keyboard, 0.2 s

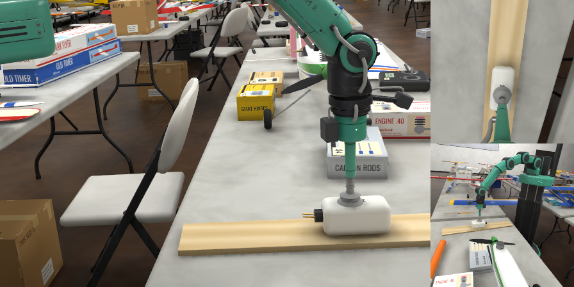R 207 416 845, 1 100 0, 13 0 -99, 40. Camera 472, -2 32 95, 100 7 0

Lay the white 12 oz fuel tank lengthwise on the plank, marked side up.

> a2 r8
